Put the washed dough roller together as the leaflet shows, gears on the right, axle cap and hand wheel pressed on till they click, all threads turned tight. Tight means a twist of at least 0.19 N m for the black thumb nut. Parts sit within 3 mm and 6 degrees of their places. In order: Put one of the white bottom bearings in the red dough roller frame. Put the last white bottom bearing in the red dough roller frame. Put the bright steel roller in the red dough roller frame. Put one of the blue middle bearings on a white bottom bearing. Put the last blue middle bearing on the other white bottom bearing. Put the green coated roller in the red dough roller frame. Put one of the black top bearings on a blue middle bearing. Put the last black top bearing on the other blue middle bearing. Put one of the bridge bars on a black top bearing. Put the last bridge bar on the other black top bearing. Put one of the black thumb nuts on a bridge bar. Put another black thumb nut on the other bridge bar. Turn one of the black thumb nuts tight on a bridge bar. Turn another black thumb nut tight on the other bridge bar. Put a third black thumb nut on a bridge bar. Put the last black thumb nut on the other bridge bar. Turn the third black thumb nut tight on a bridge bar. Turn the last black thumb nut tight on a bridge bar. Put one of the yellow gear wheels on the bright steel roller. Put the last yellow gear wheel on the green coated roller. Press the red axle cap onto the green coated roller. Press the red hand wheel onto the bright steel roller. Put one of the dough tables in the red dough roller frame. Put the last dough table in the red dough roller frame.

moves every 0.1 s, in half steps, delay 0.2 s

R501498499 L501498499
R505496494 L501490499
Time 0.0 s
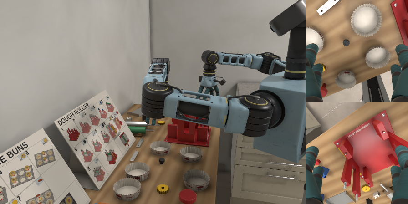C519 R562605560500600500428500431112t519434631i519566631m481566631r481434631e637560568 L502605510500600500572500569112t519566631i519434631m481434631r481566631e497560434

R513490485 L501480499
R528480472 L501468499
R543470456 L503462497
R547466451 L503468497
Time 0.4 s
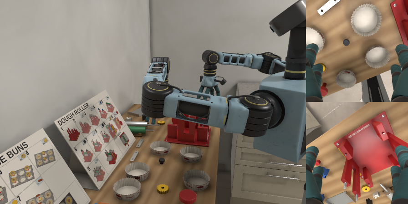C519 R563604559500600500428500431112t519434631i519566631m481566631r481434631e639560568 L502602510500600500572500569112t519566631i519434631m481434631r481566631e497560434

R543470456
R530478470 L501490499
hold
hold
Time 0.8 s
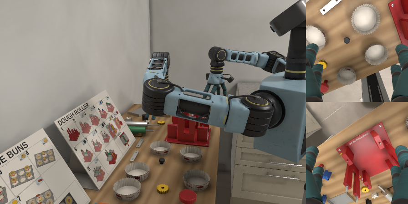C519 R570599552499600500428500431112t519434631i519566631m481566631r481434631e643558568 L502598510500600500572500569112t519566631i519434631m481434631r481566631e498558435

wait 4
R503498497 L503498497
hold
R503498494
hold
hold
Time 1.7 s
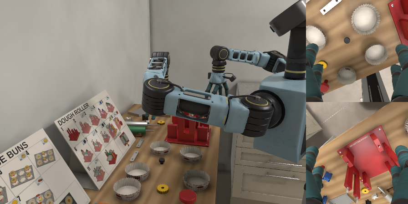C519 R571598551500600500428500431112t519434631i519566631m481566631r481434631e644558568 L502598510500600500572500569112t519566631i519434631m481434631r481566631e498558435

R501498499
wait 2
B501498503
B505493510
B510486521
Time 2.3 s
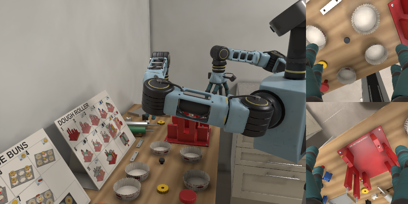C519 R571598551500600500428500431112t519434631i519566631m481566631r481434631e643558568 L502598510500600500572500569112t519566631i519434631m481434631r481566631e498558434

B516478533
B522471543
B527465552
B531460561
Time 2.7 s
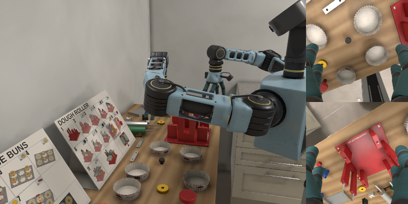C519 R565598555500600500433500426112t519434631i519566631m481566631r481434631e634558580 L499598509500600500567500574112t519566631i519434631m481434631r481566631e501558435

B534456568
B538452574
B541449579
B543447582
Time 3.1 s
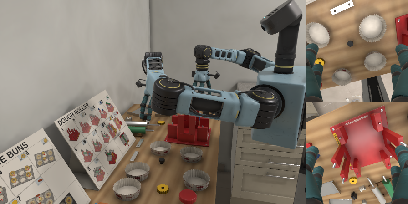C519 R549598565500600500447500415112t519434631i519566631m481566631r481434631e611558603 L493598508500600500553500585112t519566631i519434631m481434631r481566631e508558435

B543446583
B543447583
L503498497 B542448582
B541449578
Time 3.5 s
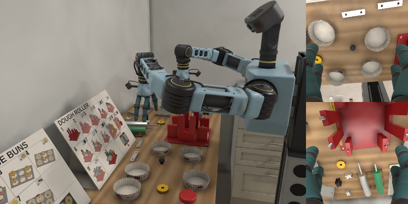C519 R525598574500600500469500405112t519434631i519566631m481566631r481434631e577558626 L484598506500600500531500595112t519566631i519434631m481434631r481566631e516558437

B538452573
B535456567
B530461561
B526466552
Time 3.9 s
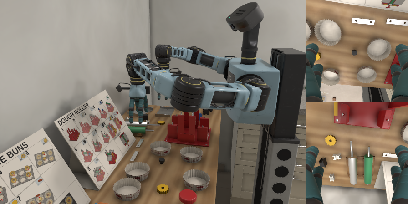C519 R501598577500600500491500400112t519434631i519566631m481566631r481434631e542558638 L477598501500600500510500600112t519566631i519434631m481434631r481566631e523558441

B521472542
B516479532
B510486522
B505493510
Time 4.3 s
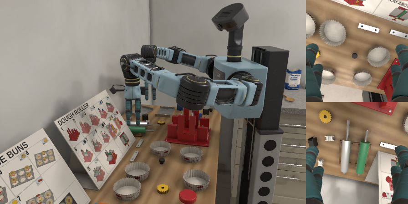C519 R486598576500600500505500400112t519434631i519566631m481566631r481434631e520558642 L472598497500600500495500600112t519566631i519434631m481434631r481566631e527558444

hold
hold
hold
hold
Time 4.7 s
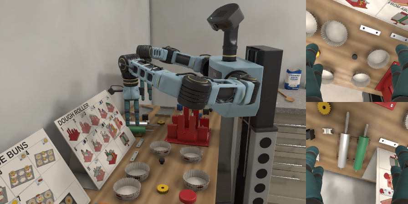C519 R484598575500600500508500400112t519434631i519566631m481566631r481434631e517558642 L472598496500600500492500600112t519566631i519434631m481434631r481566631e527558444

hold
hold
hold
R503504506500510500500t500503500i500497500m500497500r500503500
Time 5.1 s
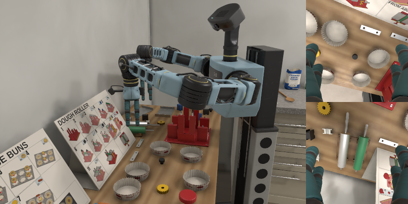C519 R483598575500600500507500400112t519434631i519566631m481566631r481434631e517558642 L472598496500600500493500600112t519566631i519434631m481434631r481566631e527558444

R502514513500522500500t500512500i500488500m500488500r500512500
R498530526500546500500t500512500
R496544540500570500500t500511500i500489500m500489500r500511500
R495558553500594500500t500511499i500490499m500490499r500510499
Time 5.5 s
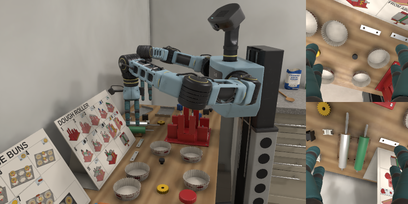C519 R484600576500600500501500400101t519442632i519559632m481559632r481441632e518559643 L472598496500600500493500600112t519566631i519434631m481434631r481566631e527558444

R497570562500610500500t500511500i500489500m500489500r500511500
R497576568500620500500t500511500i500489500m500489500r500511500e539526546
R496578570501624501500t500512500i500488500m500488500r500512500e540526545
R495578571501624501500t500512500i500489500m500489500r500511500e539520538
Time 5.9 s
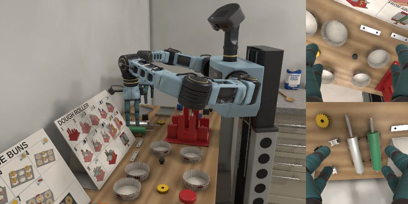C519 R482609584500600500453500412074t519456631i519546631m481546631r481454631e522563650 L472598496500600500493500600112t519566631i519434631m481434631r481566631e527558444

R495578568501624501500t500512500i500489500m500489500r500511500
R496574564500616500500t500512500i500488500m500488500r500512500
R498566558500604500500t500505500i500488500m500488500r500512500
R498550547500582500500t500506500i500494500m500494500r500506500
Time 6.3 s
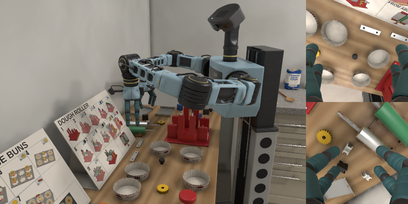C519 R481621595500600500408500460047t519471631i519534631m481534631r481467631e529567656 L472598496500600500493500600112t519566631i519434631m481434631r481566631e527558445

R500536533501558501500t500503500i500494500m500494500r500506500
R501518517501534501500t500507499i500491498m500491498r500509498
R502508507t500501499i500498499m500498499r500502499
Rt500499500i500499500m500499500r500501500
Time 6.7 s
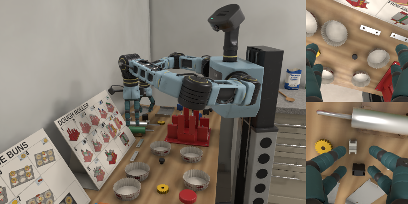C519 R481629602500600500400500503030t519478631i519524631m481524631r481476631e532570659 L472598496500600500493500600112t519566631i519434631m481434631r481566631e527558445

hold
hold
R506510500500498500500
R507524501500494500500
